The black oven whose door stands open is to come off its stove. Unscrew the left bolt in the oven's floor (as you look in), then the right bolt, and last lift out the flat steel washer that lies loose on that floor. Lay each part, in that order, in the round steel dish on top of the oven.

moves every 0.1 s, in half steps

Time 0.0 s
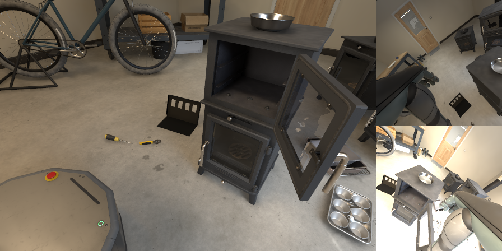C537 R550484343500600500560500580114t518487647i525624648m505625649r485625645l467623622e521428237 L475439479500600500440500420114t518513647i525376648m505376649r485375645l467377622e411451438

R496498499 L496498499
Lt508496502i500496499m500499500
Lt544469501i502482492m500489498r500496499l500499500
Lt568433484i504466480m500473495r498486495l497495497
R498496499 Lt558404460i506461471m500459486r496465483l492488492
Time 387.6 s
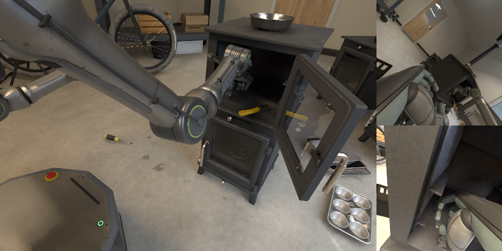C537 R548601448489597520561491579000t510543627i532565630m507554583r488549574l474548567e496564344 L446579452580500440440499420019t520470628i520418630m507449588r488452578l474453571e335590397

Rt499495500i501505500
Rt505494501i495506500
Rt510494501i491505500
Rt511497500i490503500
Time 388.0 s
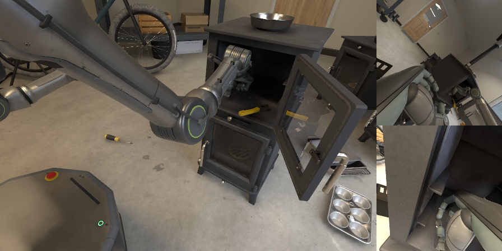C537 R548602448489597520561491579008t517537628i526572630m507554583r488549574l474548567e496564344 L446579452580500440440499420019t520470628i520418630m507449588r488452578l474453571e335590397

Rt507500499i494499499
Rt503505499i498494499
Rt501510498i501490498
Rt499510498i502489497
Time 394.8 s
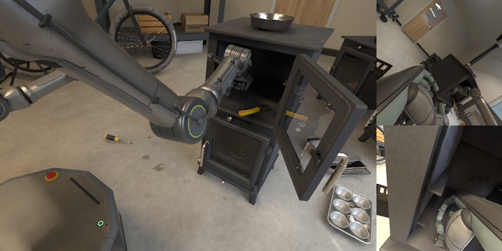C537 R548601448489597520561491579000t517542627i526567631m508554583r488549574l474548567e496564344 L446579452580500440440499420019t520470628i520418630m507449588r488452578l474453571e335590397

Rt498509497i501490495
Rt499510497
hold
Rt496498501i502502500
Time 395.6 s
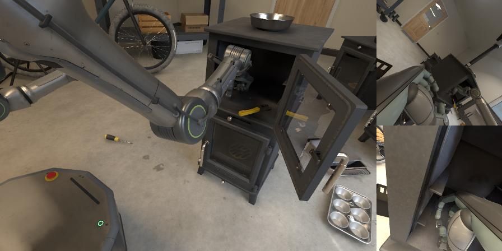C537 R548602448489597519561491579004t510539628i531569630m508554583r488549574l474548567e496564344 L446579452580500440440499420019t520470628i520418630m507449588r488452578l474453571e335590397

Rt512496500i490505500
Rt510498500i491502500
Rt505502499i495497499
Rt502507499i500492498
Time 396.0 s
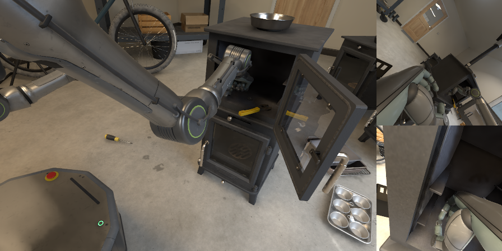C537 R548602448489597520561491579006t522538627i521570629m508554583r488549574l474548567e496564344 L446579452580500440440499420019t520470628i520418630m507449588r488452578l474453571e335590397

Rt501510497i502489496
Rt499509498i502490497
Rt498507498
Rt497507497
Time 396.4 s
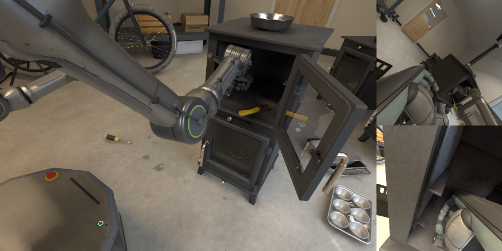C537 R548601448489597520561491579001t521541628i523567630m508554583r488549574l474548567e496564344 L446579452580500440440499420019t520470628i520418630m507449588r488452578l474453571e335590397

Ri502492496
Rt497508497i503491496
Rt497509497
Rt497509497i502490495
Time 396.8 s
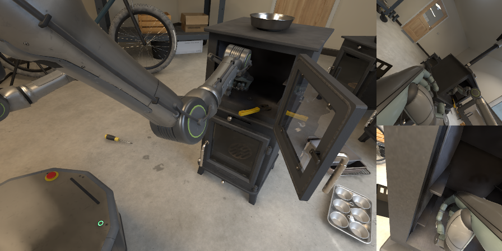C537 R548601448489597520561491579000t516542627i527566631m508554583r488549574l474548567e496564344 L446579452580500440440499420019t520470628i520418630m507449588r488452578l474453571e335590397

Rt498509497
Rt500509497i499491495
Rt497500501i502501500
Rt496496501i503504500
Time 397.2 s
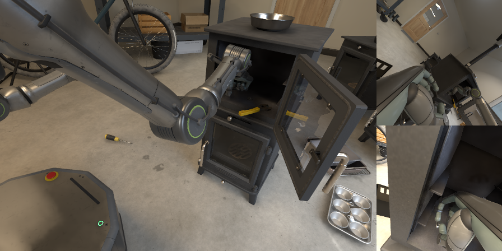C537 R548601448489597520561491579000t512545627i531563629m508554583r488549574l474548567e496564344 L446579452580500440440499420019t520470628i520418630m507449588r488452578l474453571e335590397

Rt495495501i503505500
Rt499494501i501505501
Rt505494501i495505500
Rt510495501i490505500
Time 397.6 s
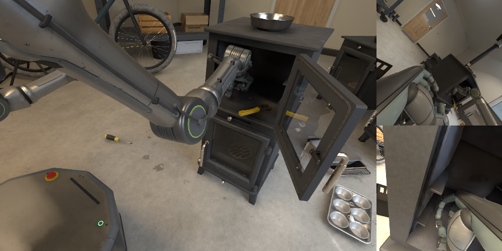C537 R548602448489597519561491579006t512538628i529570630m508554583r488549574l474548567e496564344 L446579452580500440440499420019t520470628i520418630m507449588r488452578l474453571e335590397

Rt511497500i490504500
Rt507500500i494499500
Rt504505499i499494499
Rt501510497i501489497
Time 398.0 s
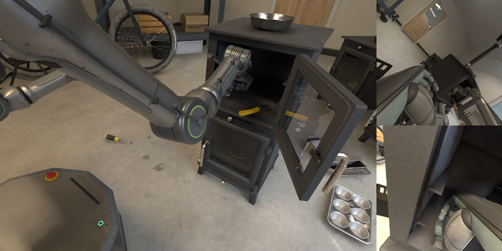C537 R548602448489597520561491579004t522539627i522569629m508554583r488549574l474548567e496564344 L446579452580500440440499420019t520470628i520418630m507449588r488452578l474453571e335590397

Rt499510497i502489496
hold
Rt498509497
Rt498509496i502491495
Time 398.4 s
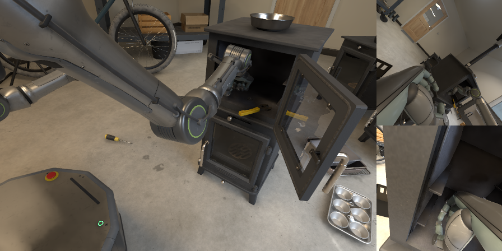C537 R548602448489597520561491579004t520539628i523568630m508554583r488549574l474548567e496564344 L446579452580500440440499420019t520470628i520418630m507449588r488452578l474453571e335590397

Rt498510496i503490495
Rt498510496
Rt498511496i502490495
Ri501490496
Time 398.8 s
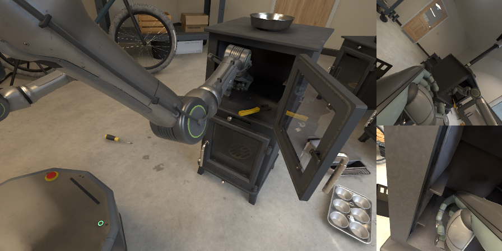C537 R548602448488597520561491579001t515541628i528566630m508554583r488549574l474548567e496564344 L446579452580500440440499420019t520470628i520418630m507449588r488452578l474453571e335590397

Rt500511497
Rt497501501i502499500
Rt496498500i503503500
Rt495496500i503505500
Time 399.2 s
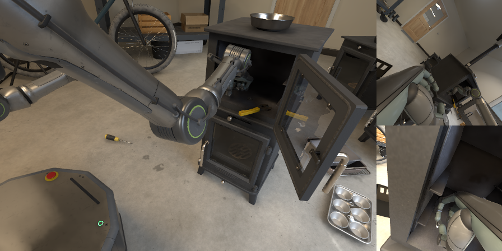C537 R548602448489597520561491579000t511543627i532564629m508554583r488549574l474548567e496564344 L446579452580500440440499420019t520470628i520418630m507449588r488452578l474453571e335590397

Rt497495500i502505500
Rt503495501i498505500
Rt508494501i492505500
Rt512496500i490504500
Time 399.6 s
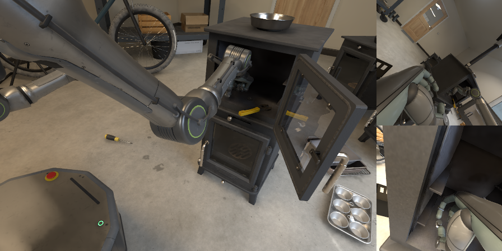C537 R548602448489597520561491579007t515537628i527571630m508554583r488549574l474548567e496564344 L446579452580500440440499420019t520470628i520418630m507449588r488452578l474453571e335590397

Rt509499500i492501500
Rt505503499i497496499
Rt502508498i500491498
Rt500510497i501489497
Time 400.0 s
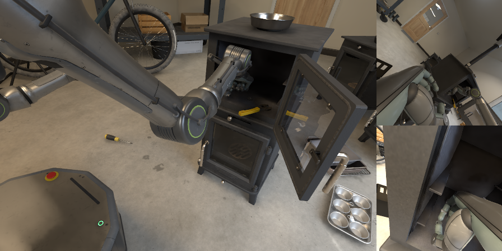C537 R548602448489597520561491579002t522541627i522568629m508554583r488549574l474548567e496564344 L446579452580500440440499420019t520470628i520418630m507449588r488452578l474453571e335590397

Rt498508498
hold
Rt497507498i502492496
Rt497507497i503491495
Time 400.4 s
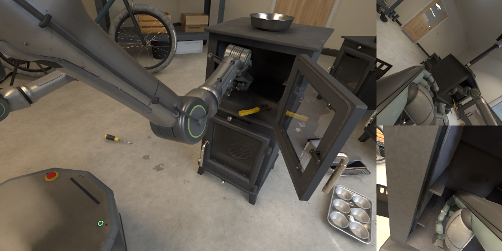C537 R548601448489597520561491579001t520542627i522568630m508554583r488549574l474548567e496564344 L446579452580500440440499420019t520470628i520418630m507449588r488452578l474453571e335590397

Rt497508497i504491496
Rt497509497i503491496
Ri502490496
Rt499509497
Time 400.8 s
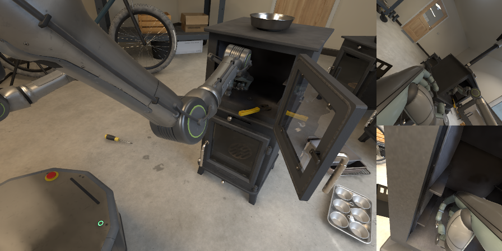C537 R548601448489597520561491579000t514543627i529565630m508554583r488549574l474548567e496564344 L446579452580500440440499420019t520470628i520418630m507449588r488452578l474453571e335590397

Rt500509497
Rt497499501i502501500
Rt495497501i503504500
Rt496495501i504505500
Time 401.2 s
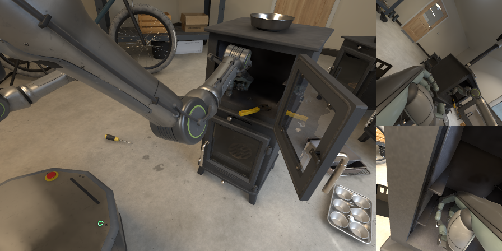C537 R548602448489597520561491579000t510543627i532566630m508554583r488549574l474548567e496564344 L446579452580500440440499420019t520470628i520418630m507449588r488452578l474453571e335590397

Rt500495501i500505500
Rt506494501i494505500
Rt511495501i490505500
Rt510497500i490503500
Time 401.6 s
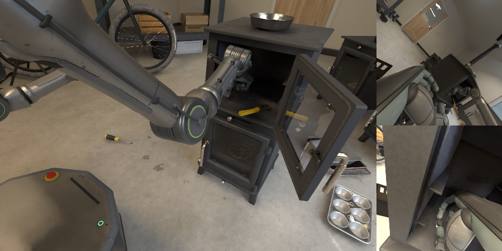C537 R548602448489597520561491579008t518537628i525572630m508554583r488549574l474548567e496564344 L446579452580500440440499420019t520470628i520418630m507449588r488452578l474453571e335590397

Rt507501499i495498499
Rt503506498i499492498
Rt501510497i501489497
Rt498509498i501490497
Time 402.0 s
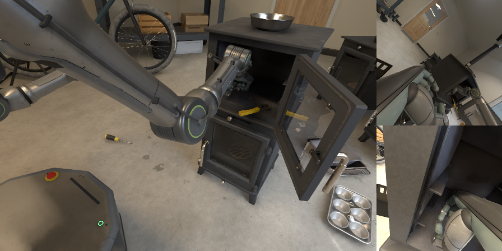C537 R548602448489597520561491579002t522541627i522568629m508553583r488549574l474548567e496564344 L446579452580500440440499420019t520470628i520418630m507449588r488452578l474453571e335590397

hold
Ri502492496
Rt498507497i503491496
Rt497508497
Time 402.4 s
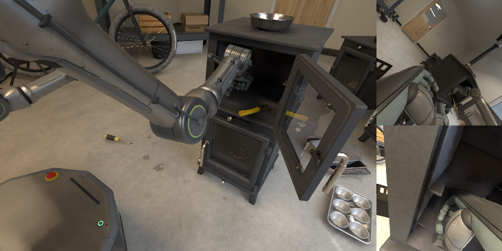C537 R548601448489597520561491579001t520542628i524567630m508554583r488549574l474548567e496564344 L446579452580500440440499420019t520470628i520418630m507449588r488452578l474453571e335590397

Rt496508497i503491496
Rt497509497i502490495
Rt497509497
Rt499510497
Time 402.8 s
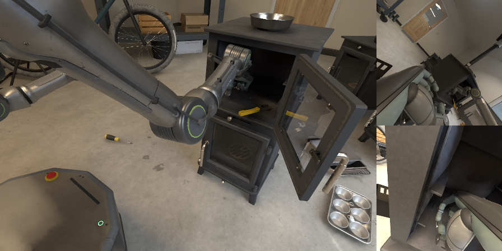C537 R548601448489597520561491579000t513544627i529564630m508554583r488549574l474548567e496564344 L446579452580500440440499420019t520470628i520418630m507449588r488452578l474453571e335590397

Rt496500501i502499500
Rt496497501i504502500
Rt496496501i505504500
Rt498495500i502505500
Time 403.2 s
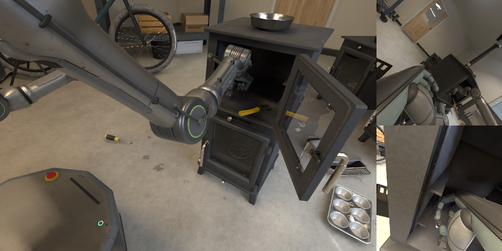C537 R548601448489597520561491579000t509543627i533566630m508554583r488549574l474548567e496564344 L446579452580500440440499420019t520470628i520418630m507449588r488452578l474453571e335590397

Rt504495501i496506500
Rt509494501i491505500
Rt512496500i490504500
Rt508499500i493500500
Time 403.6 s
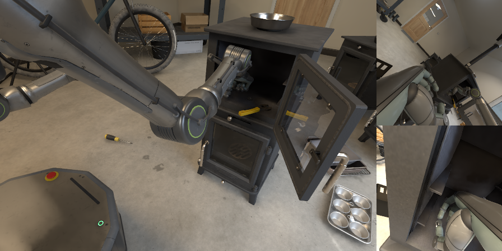C537 R548602448489597520561491579009t520536628i523572630m508554583r488549574l474548567e496564344 L446579452580500440440499420019t520470628i520418630m507449588r488452578l474453571e335590397

Rt504504499i497495499
Rt501509498i500490497
Rt501510497i502489497
Rt499508498i502491497
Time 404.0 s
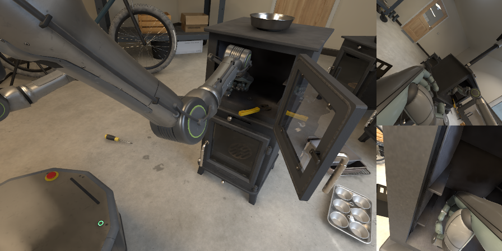C537 R548602448489597520561491579002t522541627i522567630m508553583r488549574l474548567e496564344 L446579452580500440440499420019t520470628i520418630m507449588r488452578l474453571e335590397

Rt498507498
Rt497507497i502492496
Rt497508497
Rt497508497i503491496
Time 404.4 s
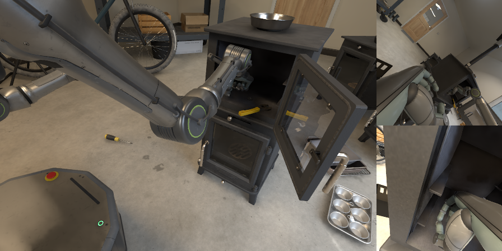C537 R548601448489597520561491579001t519542628i524567630m508554583r488549574l474548567e496564344 L446579452580500440440499420019t520470628i520418630m507449588r488452578l474453571e335590397

Rt497509497
Ri502490496
Rt499509497
Rt500509497i499491495
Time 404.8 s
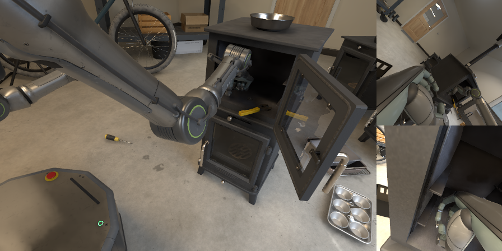C537 R548601448489597520561491579000t513544627i530563630m508554583r488549574l474548567e496564344 L446579452580500440440499420019t520470628i520418630m507449588r488452578l474453571e335590397

Rt496499501i502501500
Rt495496501i503505500
Rt497494501
Rt501494500i499506500
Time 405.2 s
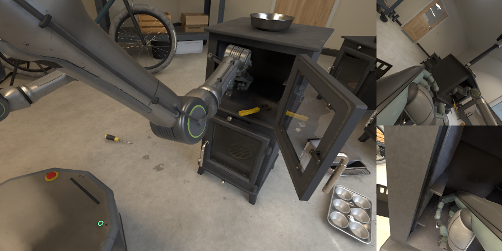C537 R548602448489597520561491579001t509542627i533567630m508554583r488549574l474548567e496564344 L446579452580500440440499420019t520470628i520418630m507449588r488452578l474453571e335590397

Rt507494501i493505500
Rt511495501i490505500
Rt510498500i491502500
Rt506502499i496497499
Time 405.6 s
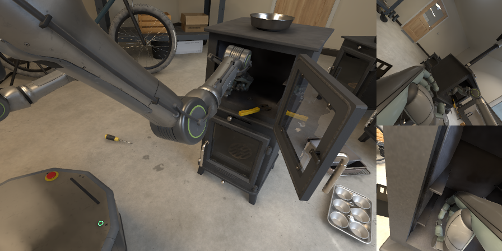C537 R548602448489597520561491579009t521536628i522572630m508554583r488549574l474548567e496564344 L446579452580500440440499420019t520470628i520418630m507449588r488452578l474453571e335590397

Rt502507498i499492498
Rt501511498i502489497
Rt499509498i502491497
Rt498507498
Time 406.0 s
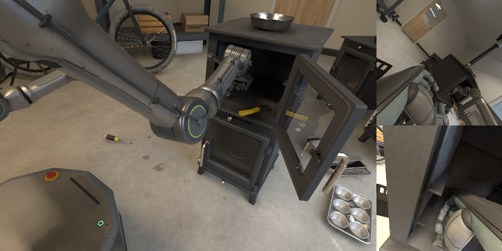C537 R548601448489597520561491579001t522542627i523568630m508554583r488549574l474548567e496564344 L446579452580500440440499420019t520470628i520418630m507449588r488452578l474453571e335590397

Rt497507497i501491496
Rt497507497i502491496
Rt497508497
Rt497508497i503491495
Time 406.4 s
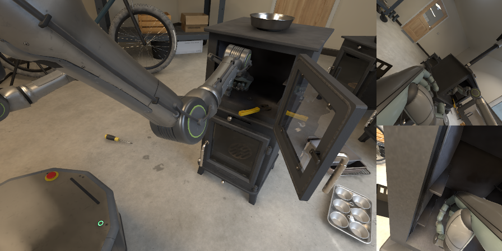C537 R548601448489597520561491579000t518542628i525567631m508554583r488549574l474548567e496564344 L446579452580500440440499420019t520470628i520418630m507449588r488452578l474453571e335590397

Rt497509497i502490495
Rt498509497
Rt499510497i499491496
Rt497500501i503500500
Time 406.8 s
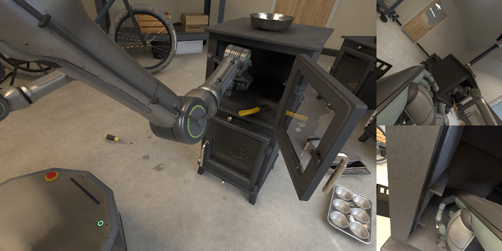C537 R548601448489597520561491579000t512544627i529564630m508554583r488549574l474548567e496564344 L446579452580500440440499420019t520470628i520418630m507449588r488452578l474453571e335590397

Rt496497501i504503500
Rt496496501i504504500
Rt499494500i501505500
Rt505494501i495505500
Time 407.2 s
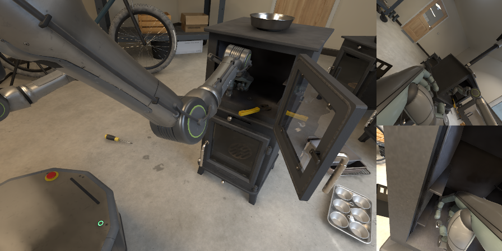C537 R548602448489597520561491579003t510540627i533568630m508554583r488549574l474548567e496564344 L446579452580500440440499420019t520470628i520418630m507449588r488452578l474453571e335590397

Rt510494501i490505500
Rt511497500i490503500
Rt507500499i494499499
Rt503505498i498494498
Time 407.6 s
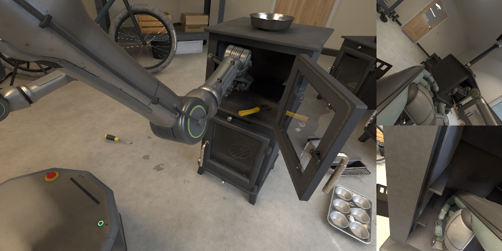C537 R548602448489597520561491579008t521537627i522571629m508554583r488549574l474548567e496564344 L446579452580500440440499420019t520470628i520418630m507449588r488452578l474453571e335590397

Rt501510497i501490497
Rt499510498i502490497
hold
Rt498507498
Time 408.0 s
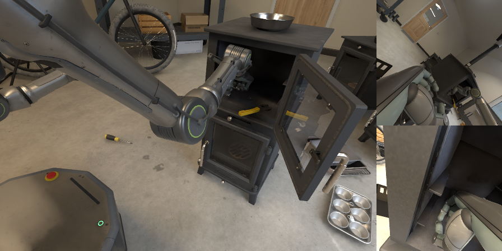C537 R548601448489597520561491579001t521542627i523568630m508554583r488549574l474548567e496564344 L446579452580500440440499420019t520470628i520418630m507449588r488452578l474453571e335590397

Rt498507498i502491496
Rt497507497
Rt497508497i503491496
Rt496509497i502490496
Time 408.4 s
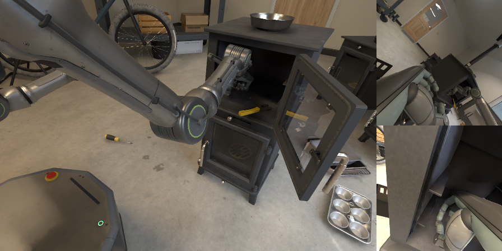C537 R548601448489597520561491579000t518542627i526567630m508554583r488549574l474548567e496564344 L446579452580500440440499420019t520470628i520418630m507449588r488452578l474453571e335590397

Rt497509497
Rt499510497i500491495
Rt501508498i499493496
Rt500504499i500496497
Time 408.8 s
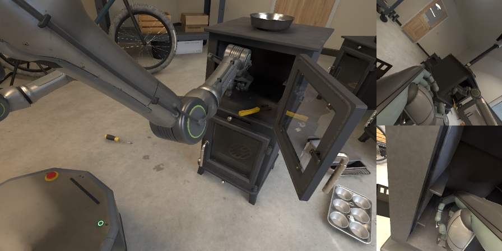C537 R548601448489597520561491579000t512544627i530563630m508554583r488549574l474548567e496564344 L446579452580500440440499420019t520470628i520418630m507449588r488452578l474453571e335590397

Rt497498500i502502499
Rt495496501i504504500
Rt497494501i502506501
Rt503494501i498506501
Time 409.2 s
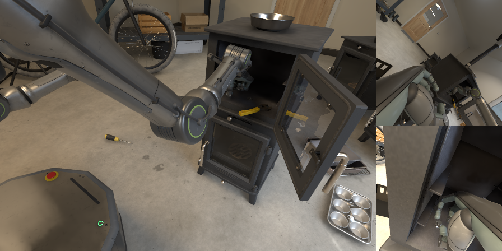C537 R548602448489597520561491579002t509541627i533568630m508554583r488549574l474548567e496564344 L446579452580500440440499420019t520470628i520418630m507449588r488452578l474453571e335590397

Rt508494501i492505500
Rt510496500i491504500
Rt499501500i501500500
Rt502500500i499502500m500499504r500500502l500499501
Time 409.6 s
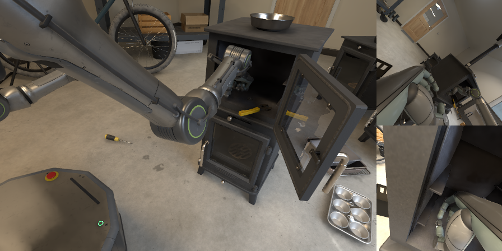C537 R548602448489597520561491579008t515537628i527572630m508553583r488549574l474548567e496564344 L446579452580500440440499420019t520470628i520418630m507449588r488452578l474453571e335590397

Rt503500501i496503500m500499505r500498504l501498504
Rt505501500m500499504r500499504
R498496499502500494500t503500500i497501500m500499502
R498494499508502486500i499500500
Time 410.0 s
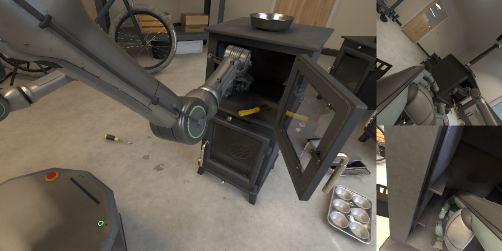C537 R548602448490597520561490579008t520538628i522575630m508552588r488548578l474546571e496564344 L446579452580500440440499420019t520470628i520418630m507449588r488452578l474453571e335590397

R498494499508502484500
R498496499507502488500
hold
R498498499
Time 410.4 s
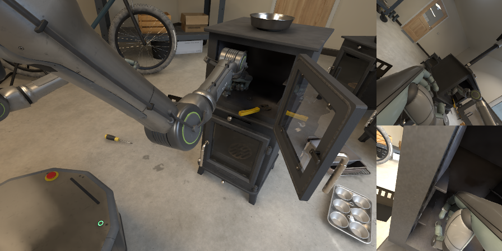C537 R548601448496597524561484578008t521537628i521575630m508552588r488548578l474546571e493567342 L446579452580500440440499420019t520470628i520418630m507449588r488452578l474453571e335590397

hold
hold
Rt500501500i500497500
Rt500504500i500495500
Rt500504500i500495500
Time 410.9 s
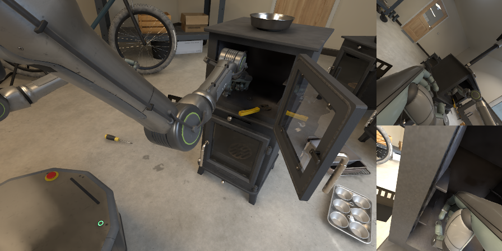C537 R548601448496597524561483578004t521539628i521572630m508552588r488548578l474546571e493567342 L446579452580500440440499420019t520470628i520418630m507449588r488452578l474453571e335590397

Ri501494500
Rt500502500i501494500
Rt500503500i501494500
Rt500500499i500498498
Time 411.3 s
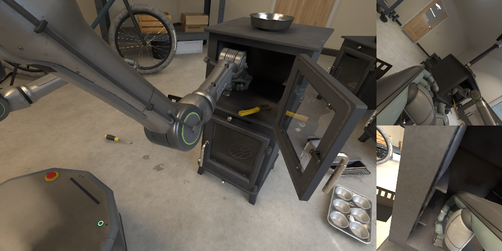C537 R548601448496597524561483578000t521541629i522567631m508551588r488548578l474546571e493567342 L446579452580500440440499420019t520470628i520418630m507449588r488452578l474453571e335590397

Rt500502498i500497497m500500498r500500498l500501498
Rt501505497i501495497m500500497r500501497l501501497
Rm500500496r500500497
Rt500506498i501494498m500500496r500501497l501500497
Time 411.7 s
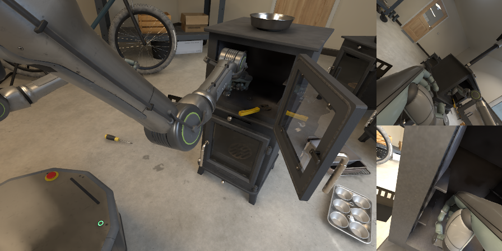C537 R548601448496597524561483578001t521541628i522567630m508552585r488548575l475547568e493567342 L446579452580500440440499420019t520470628i520418630m507449588r488452578l474453571e335590397

Rt501507497i501493497m500500496r500501497
Rm500500497r500501497l500501498
Rt501508497i501492496m500501497r500501497l500501498
hold
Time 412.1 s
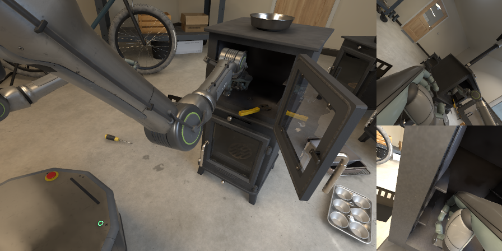C537 R548601448496597524561483578001t521541628i522567630m508552580r488549571l475548565e493567342 L446579452580500440440499420019t520470628i520418630m507449588r488452578l474453571e335590397

R499496497t501509496i502491496m500501497r500501498l500500498
R501494498
R500492500t501510495i502490494m500500498r500501498l500501498
R498488499
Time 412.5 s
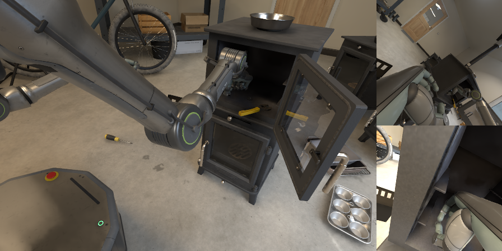C537 R548601448496597524561484578001t521541628i522567631m508553578r488550569l474549563e493567342 L446579452580500440440499420019t520470628i520418630m507449588r488452578l474453571e335590397

R498488499t501512494i501489493m500500498r500501498l500501498
hold
hold
Rm500501499r499500498
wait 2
